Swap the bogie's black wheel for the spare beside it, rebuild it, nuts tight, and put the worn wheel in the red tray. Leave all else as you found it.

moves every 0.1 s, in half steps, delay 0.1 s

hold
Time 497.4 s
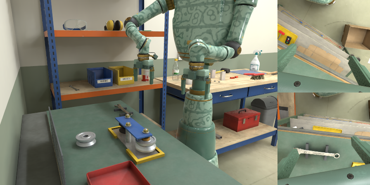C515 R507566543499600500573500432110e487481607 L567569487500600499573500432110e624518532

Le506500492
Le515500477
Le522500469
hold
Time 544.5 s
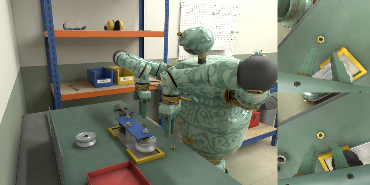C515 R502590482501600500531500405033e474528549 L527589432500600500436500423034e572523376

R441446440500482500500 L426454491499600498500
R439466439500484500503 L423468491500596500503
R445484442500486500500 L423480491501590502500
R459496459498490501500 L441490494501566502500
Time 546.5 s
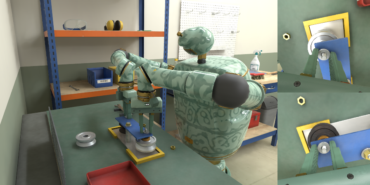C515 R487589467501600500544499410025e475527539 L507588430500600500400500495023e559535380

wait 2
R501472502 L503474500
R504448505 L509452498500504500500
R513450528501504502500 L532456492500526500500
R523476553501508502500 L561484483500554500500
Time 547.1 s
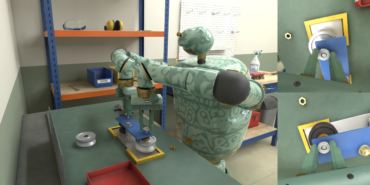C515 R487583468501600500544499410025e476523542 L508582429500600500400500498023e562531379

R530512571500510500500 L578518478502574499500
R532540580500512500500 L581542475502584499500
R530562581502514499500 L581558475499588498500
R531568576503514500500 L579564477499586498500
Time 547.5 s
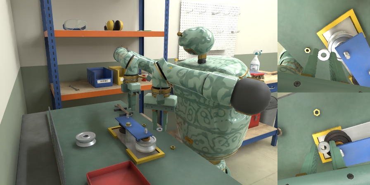C515 R493587483500600499537499407025e475528556 L524587425499600501413499549023e573542370

R530568571503514500500 L573564479500584500500
R528566565502512499500 L564560481500576500500
R520560546500508500500 L545554489500550500500
R509552524 L522550495499522498500
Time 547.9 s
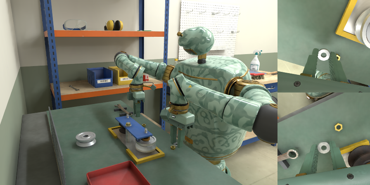C515 R499601497501600500528500404025e474536566 L538600420499600500453499588023e584555365

R504538507 L506538498
R501526502 L502524499500502500500
L501510502
hold
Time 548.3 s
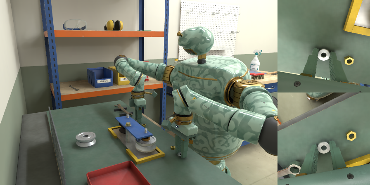C515 R499608499500600500528500404025e474539566 L539607420500600500458500591023e585559365

R500502500
hold
R500502500500500500515 L501502502502500499517
hold
hold
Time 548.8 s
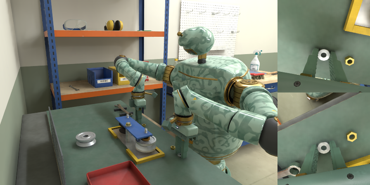C515 R499608498500600500528500404039e474539566 L540607420500600500458500591040e585560365

L500498500
R500496503 L500494500
R500476503 L500472500
R500452500500496500500 L495446504498502501500
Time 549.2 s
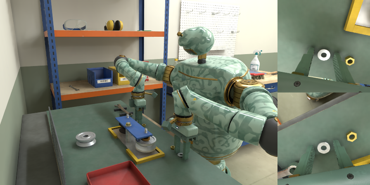C515 R499607499500600500528500404040e474538566 L539605420500600501458500591040e585558365

R502434499500488500500 L483432511498518501500
R501428502500480500500 L466430518500538500496
R501430502500478500500 L443434528502558499500
R500436500499478498500 L428440538500574500500
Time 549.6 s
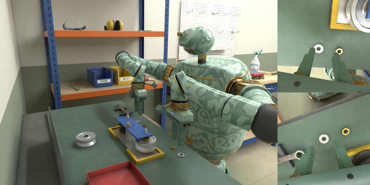C515 R499593499500600500539500408040e476531568 L532591423500600500481500598036e576550368

R500460500 L417448544500582500500
R500484500500496500500 L412456547500584500496
L408470549500584500500e411498562
L408482549501584502500e420498566
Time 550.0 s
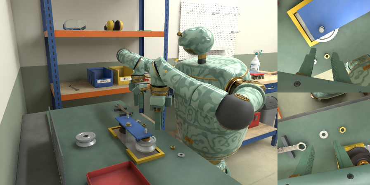C515 R499587498500600500544500410040e477528568 L514582433501600500540500592032e557548379

R501500502 L406490549501584502500e428500567
L407494548500582503497e432504571
L416496543500572503500e441512569
L431498536501558502500
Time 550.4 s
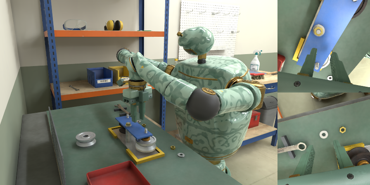C515 R499588499500600500544500410040e477528568 L495580442501600500583499555029e542548393

L460498520501534502500
hold
hold
hold
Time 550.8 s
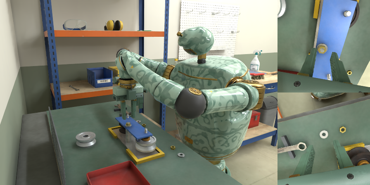C515 R499587499500600500544500410040e478528568 L490580445501600500591499542029e539549398

L499506498500530500500
L497512497500558500500
L499516496501566502500
L500518497501558502500
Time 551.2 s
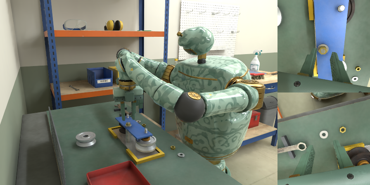C515 R499588499500600500544500410040e478528569 L490582444500600501599499511029e538554399

L502524499500536500500
L500526500
L500518500
L503506500498498501471
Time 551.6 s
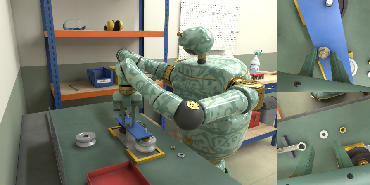C515 R499588499500600500544500410040e478528569 L489587444501600500600499495029e538560399

hold
L500498500500500500500
hold
hold
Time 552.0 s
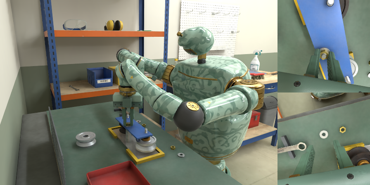C515 R499588499500600500544500410040e478528569 L490587444500600500600500495016e538560399

L503498500
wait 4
L503498500500456500500
L503498500500412500500
L503498500500392500500e507466486
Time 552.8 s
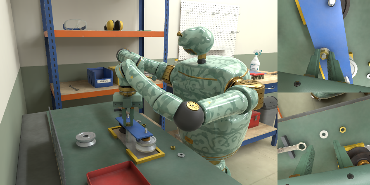C515 R499587499500600500544500410040e477528568 L490587444500600500599500515016e539557398

L502498499499390498500
L500498500499390498500
L500498500498390501500
L500498500498388501500
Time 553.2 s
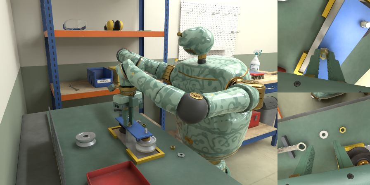C515 R499587499500600500544500410040e478528568 L490587444500600501560499580016e540549396

L499498498499396498500
L500498497499434498500
L500498497498474501500
L499498498498496501500
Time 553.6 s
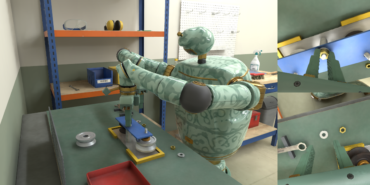C515 R499588499500600500544500410040e478528569 L490587444501600501504499600016e542543395

hold
hold
L499498498498454501500
L500498497498408501500
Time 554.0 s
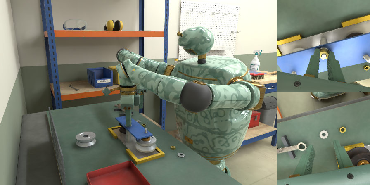C515 R499587499500600500544500410040e478528569 L490587444500600501492499600016e542542395

L499498496498384501500
L499498496497382500500
L499498496497382500500
L499498496497382500500
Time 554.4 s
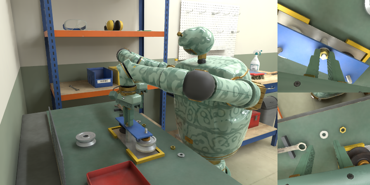C515 R499587499500600500544500410040e478528569 L490587445500600501421500561016e544533396

L501498494497382500500
L501498494497382500500
L501498494497382500500
L501498494497382500500
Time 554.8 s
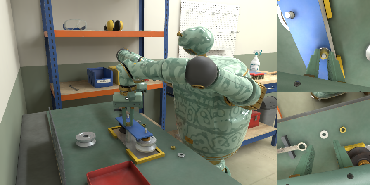C515 R499588499500600500544500410040e477528569 L490587445500600501402500481016e545524399

L502498493497382500500
L502498493497382500500
L502498493497382500500e508466522
L502498493499398498513e502488509
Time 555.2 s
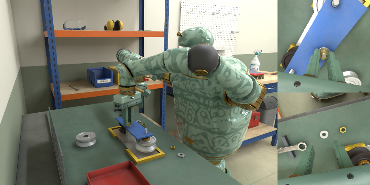C515 R499588499500600500544500410040e478528569 L489587445500600501449500414016e547516404

L503498495499478498500
L503498495499568498500
L503500500500616500500
L501500502500626500500
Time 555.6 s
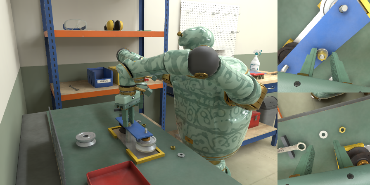C515 R499588498500600500544500410040e477528568 L490586444500600501430501429029e546521400

L501500502500626500500
L501500502500624500500
L501500502500624500500
L501500502500624500500
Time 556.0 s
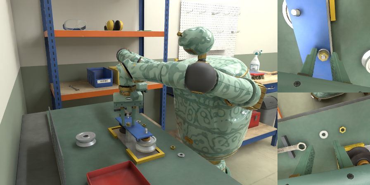C515 R499587499500600500544500410040e478528569 L490586444500600500401500510029e544532396

L501500502500626500500
L501500502500626500500
L501498502500624500500
L501498502500624500500
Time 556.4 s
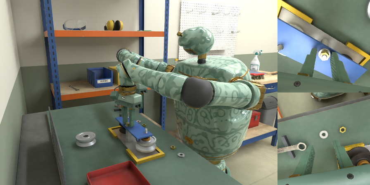C515 R499587499500600500544500410040e478528569 L490586444500600500446500584029e542542395

L501500502500624500500
L501500502502624499500
L500500500502626499500
L500500500501626502500e495534504
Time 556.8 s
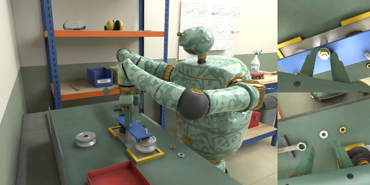C515 R499587499500600500544500410040e478528569 L490586444501600500532500595029e540552397

L501500502501624502500e497518503
L503498500500624500500
L503498500500624500500
L501500502500608500471
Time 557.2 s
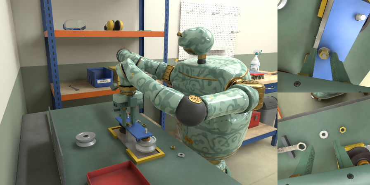C515 R499587499500600500544500410040e477528568 L490586444500600500594500534029e539557398

L500500500500526500500
L501500502500434500500
L501500502500384500500
L500500500500374500500
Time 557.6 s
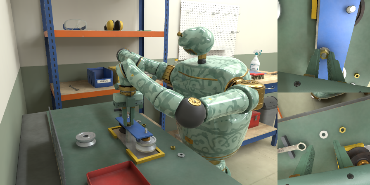C515 R499587499500600500544500410040e477528568 L490586444500600500585500553016e539554397

L500500500499372498500
L500500500499372498500e507454496
R500500500 L499500498499374498500
L499500498498376501500
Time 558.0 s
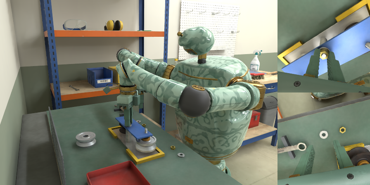C515 R499587499500600500544500410040e478528568 L490586444500600501510499599016e541545396

L499500498498374501500
L499500496497374500500
L499500496497374500500
L499500496497374500500
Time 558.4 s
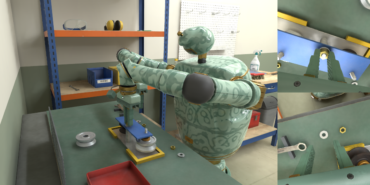C515 R499588499500600500544500410040e478528568 L490586445500600501429499570016e543535396

L499500496497374500500
L501500494497376500500
L501500494497376500500
L501500494497374500500
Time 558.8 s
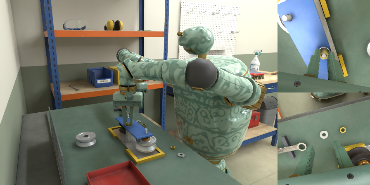C515 R499588499500600500544500410040e478528568 L490586445500600501401500488016e545525399

L502500493497374500500e513444528
L502500493499374498500
L502500493499376498500e506466523
L502498493497384500500e502488509
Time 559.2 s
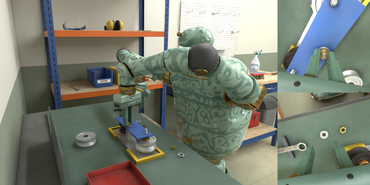C515 R499588499500600500544500410040e477528568 L489586445500600501447501415016e547516404

L503500495497424500500
hold
L503500495
L503500495499500498500
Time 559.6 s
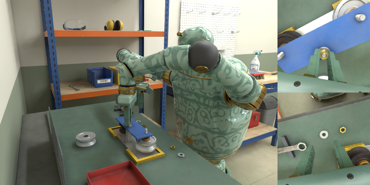C515 R499588499500600500544500410040e477528568 L489586445500600501479501402016e547515404

hold
hold
L503500495499552498513
L503500495499602498500
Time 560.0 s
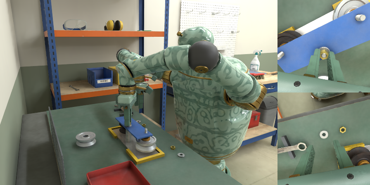C515 R499588499500600500544500410040e478528568 L489586445500600501468501405016e547517403

L503500495499626498500
L503500500500626500500
L503498503500626500500
L501498502500624500500
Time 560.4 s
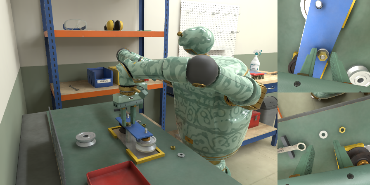C515 R499588499500600500544500410040e477528568 L490586444500600500406500466029e545527398

L500500500500624500500
L501500502500624500500
L501500502500626500500
L501500502500626500500
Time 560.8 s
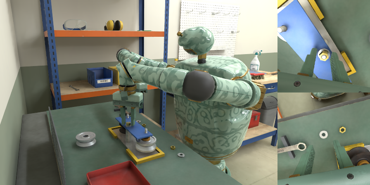C515 R499588499500600500544500410040e478528568 L490586444500600500415500553029e543538396

L501500502500624500500
L501500502500624500500
L501500502500624500500
L501500502500624500500
